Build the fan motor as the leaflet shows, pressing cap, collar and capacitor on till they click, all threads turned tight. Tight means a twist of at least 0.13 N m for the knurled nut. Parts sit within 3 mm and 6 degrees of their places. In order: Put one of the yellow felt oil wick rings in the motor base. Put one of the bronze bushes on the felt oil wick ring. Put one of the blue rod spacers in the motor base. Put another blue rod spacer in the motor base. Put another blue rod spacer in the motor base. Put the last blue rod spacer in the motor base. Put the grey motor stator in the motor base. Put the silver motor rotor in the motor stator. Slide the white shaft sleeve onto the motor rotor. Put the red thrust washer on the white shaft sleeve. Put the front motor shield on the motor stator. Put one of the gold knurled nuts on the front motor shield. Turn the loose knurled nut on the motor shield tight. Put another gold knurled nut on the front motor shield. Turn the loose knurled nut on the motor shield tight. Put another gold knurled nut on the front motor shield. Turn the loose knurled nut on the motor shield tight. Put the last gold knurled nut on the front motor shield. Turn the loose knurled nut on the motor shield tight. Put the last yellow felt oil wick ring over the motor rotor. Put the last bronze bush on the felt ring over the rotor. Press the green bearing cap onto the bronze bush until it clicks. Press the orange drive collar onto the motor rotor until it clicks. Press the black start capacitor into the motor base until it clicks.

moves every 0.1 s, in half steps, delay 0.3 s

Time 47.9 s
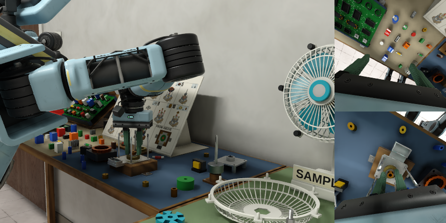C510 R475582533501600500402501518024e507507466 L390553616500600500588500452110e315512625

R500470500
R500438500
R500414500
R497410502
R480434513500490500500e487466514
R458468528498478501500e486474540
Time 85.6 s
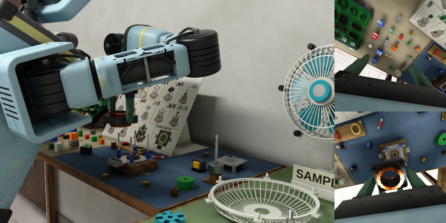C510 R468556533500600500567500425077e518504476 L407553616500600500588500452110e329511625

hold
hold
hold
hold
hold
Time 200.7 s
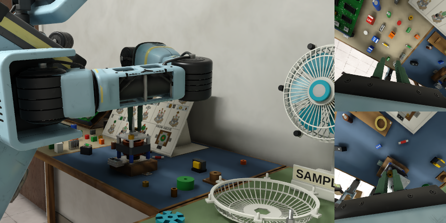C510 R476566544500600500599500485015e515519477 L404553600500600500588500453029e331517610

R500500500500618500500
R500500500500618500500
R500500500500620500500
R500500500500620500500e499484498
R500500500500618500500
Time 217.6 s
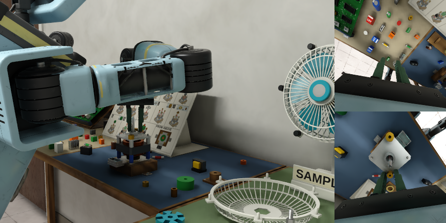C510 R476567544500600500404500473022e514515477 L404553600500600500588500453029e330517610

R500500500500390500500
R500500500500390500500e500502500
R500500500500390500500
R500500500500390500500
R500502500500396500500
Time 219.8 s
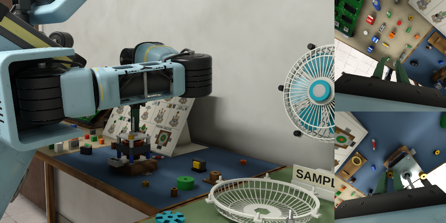C510 R475567544500600500513500401016e515517477 L404553600500600500588500453029e331517610

R501500497500608500500
R501500497500608500500
R501500497500608500500
R501500497500608500500
R501500497500608500500
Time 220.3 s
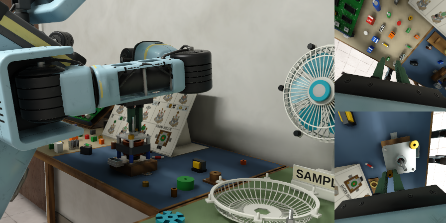C510 R476567544500600500423500436016e514515477 L404553600500600500588500453029e330517610

R499500498500608500500e500486500
R499500498500608500500
R498500497500608500500
R499500498500610500500
R500500500500610500500e497484499
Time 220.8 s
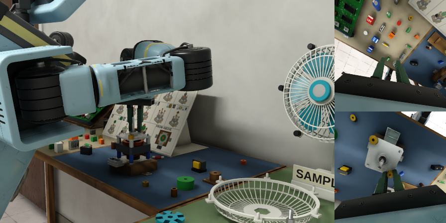C510 R476567544500600500405500531016e514513477 L404553600500600500588500453029e330517610

R501500502500606500500
R502500499500596500500
R502500499500582500500
R502500499500550500500
hold
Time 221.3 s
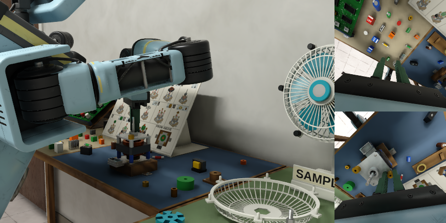C510 R475567544500600500475500597015e514509477 L404553600500600500588500453029e330517610

R499500498500504500500
hold
hold
R499500498500532500500
R499500498500564500500
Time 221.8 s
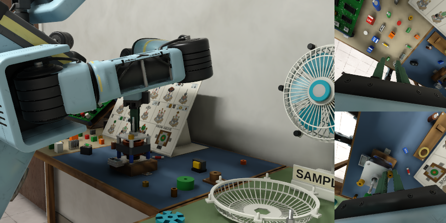C510 R476567544500600500514500599016e514508476 L404553600500600500588500453029e330517610

R499500498498576501500e497488499
R499500498498572501500
R501500497500548500500
hold
R499500498
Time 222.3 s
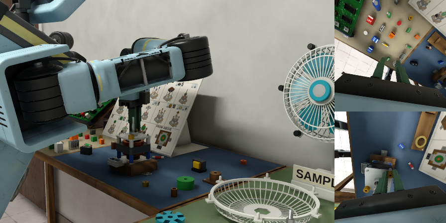C510 R476567544500600500549500587015e513507477 L404553600500600500588500453029e330517610

hold
R499500498500502500510
R499500498500500500506
hold
hold
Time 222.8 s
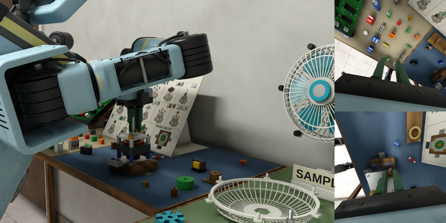C510 R476567544500600500566500575016e513506476 L404553600500600500588500453029e331517610

hold
hold
hold
hold
R500472500
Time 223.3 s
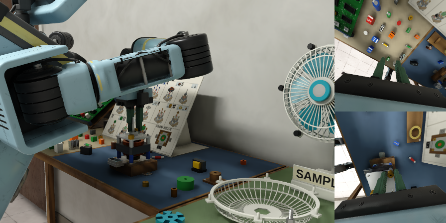C510 R476567544500600500566500575022e513506476 L404553600500600500588500453029e331517610

R500442500
R502422495500494500500
R503420485498480501505
R507444467500452500500
R511476450500426500500
R515498437500412500500e526510447
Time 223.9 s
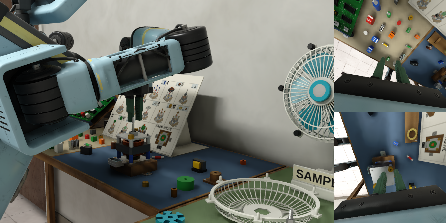C510 R476556543500600500565500576022e512501475 L404553600500600500588500453029e331517610

R516506434500406500500
R516514434499402498500
R516526434497402499500
R516542434497404499500
R516558434498404501500
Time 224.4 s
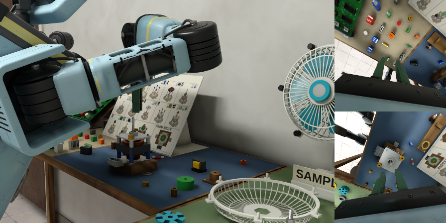C510 R479549530500600501504499600027e518501463 L404553600500600500588500453029e331517610

R514568435500402500500e519550435
R514574435500402500500e513546429
R514574435500404500500e507544430
R515572437500410500500e503544427
R511558450500428500500
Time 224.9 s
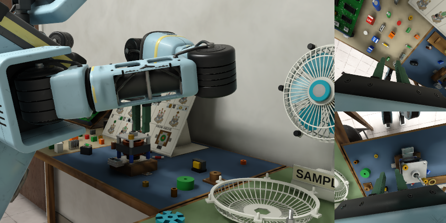C510 R483562512500600500423500564027e524514446 L404553600500600500588500453029e330517610

R507538467499450498500
R503518485499474498500
hold
hold
R500500500
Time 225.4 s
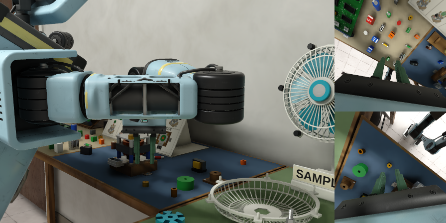C510 R486578497500600500400500496027e525524430 L404553600500600500588500453029e331517610

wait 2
R503518501
R503538501499498503500
R503550501
R503550501500500500500
R500542500
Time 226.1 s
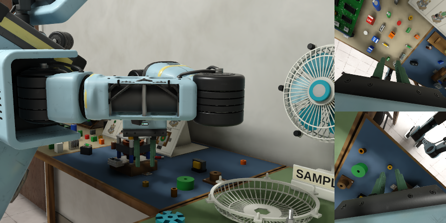C510 R486580497501600500400501493027e525525430 L404553600500600500588500453029e331517610

R497530499
R498514501
hold
R500500500
R500500500500500500473
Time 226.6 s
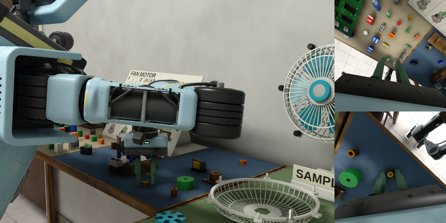C510 R487592497500600500400500492027e524531430 L404553600500600500588500453029e331517610

hold
hold
hold
hold
hold
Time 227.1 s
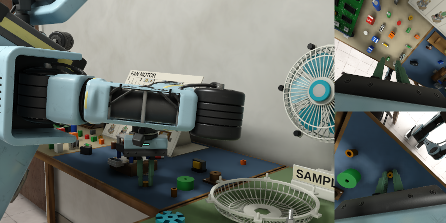C510 R487593497500600500400500492015e524531430 L404553600500600500588500453029e331517610

R500474500e503478496
R500446500500498500500
R499424507500488500500
R501416518500474500500
R500426537500448500500
R498442554500422500500
R499452560500412500500e498476563
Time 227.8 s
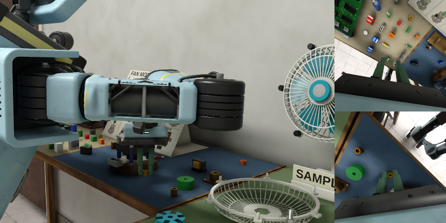C510 R487583497500600500401500488015e525526430 L404553600500600500588500453029e331517610

R499458560500410500500e495478562
R499458560500410500500e495480557
R499460560500410500500e493482557
R500464562500410500500
R499474560502410499500
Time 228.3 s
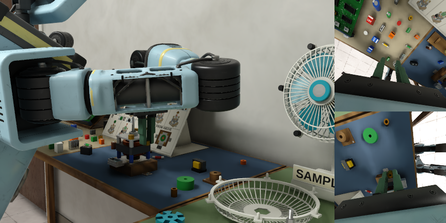C510 R486566511500600500430500428015e524518444 L404553600500600500588500453029e331517610

R499492556500412500500
R500502553500422500500
R500516537500446500500
R499524519502470499500
R499518507502488499500
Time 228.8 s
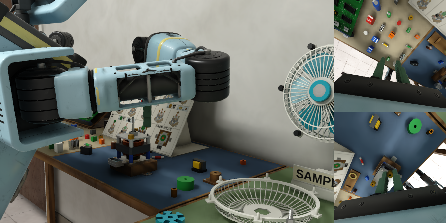C510 R486559527499600500507500400015e522516460 L404553600500600500588500453029e331517610

hold
R500500500
R500500500500500500500
hold
hold
R499508498
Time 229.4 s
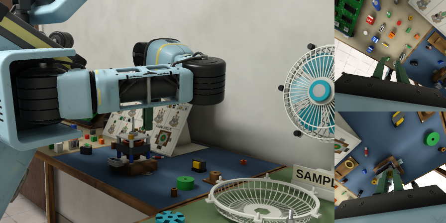C510 R486562532500600500534500406015e520519464 L404553600500600500588500453029e331517610

R499516498
R500518500e501500497
R500514500e501500497
hold
R500502500
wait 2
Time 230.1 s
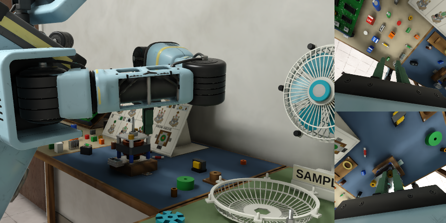C510 R486566532500600500534500406015e521520464 L404553600500600500588500453029e331517610

R500500500500548500500
R500500500500596500500
R500500500500612500500
R500500500500614500500e501492497
R500500500500614500500
R499502498500614500500
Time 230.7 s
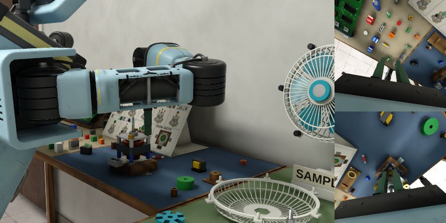C510 R486566532500600500499500400015e521520464 L404553600500600500588500453029e330517610

R499502498500614500500e499488498
R499502498500614500500
R499502498500614500500
R499502498500614500500
R499502498500616500500
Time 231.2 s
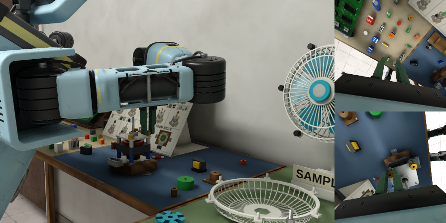C510 R486566532500600500412500452015e521518464 L404553600500600500588500453029e331517610

R499502498500616500500e501492497
R499502498500614500500
R497502499500614500500
R497502499500614500500e499488498
R497502499498614501500
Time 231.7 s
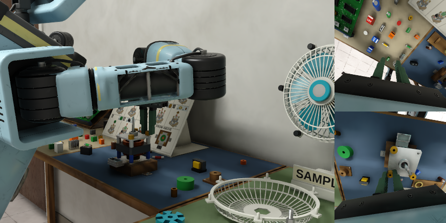C510 R486566532500600500416500555015e520516463 L404553600500600500588500453029e331517610

R497502499498614501500
R497502499500614500500
R497502499500614500500e498486497
R497502499501608502510
R497502499501568502507
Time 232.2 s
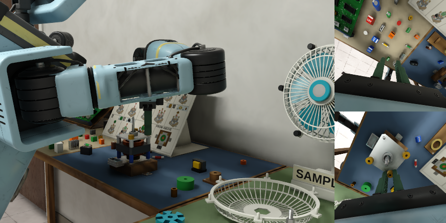C510 R486566532500600500508500600015e520513463 L404553600500600500588500453029e331517610

hold
hold
R501500502500500500500
hold
R500500500
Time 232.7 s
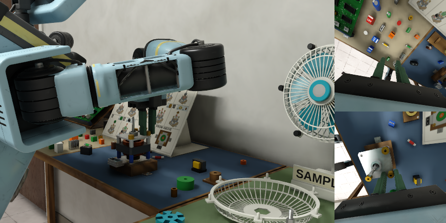C510 R486566532500600500572500569022e520511463 L404553600500600500588500453029e330517610

hold
hold
R500500500500450500500
R500500500500400500500
R502500499500384500500
R500498500500382500500e501502502
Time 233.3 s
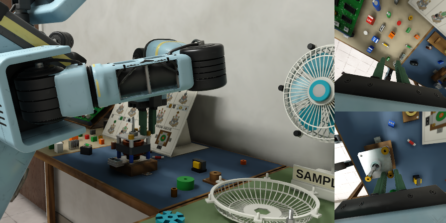C510 R486566532500600500569500572022e520511463 L404553600500600500588500453029e330517610

R500500500500380500500
R500500500502380499500
R500500500502382499500
R500500500500382500500
R500500500500382500500e499504503
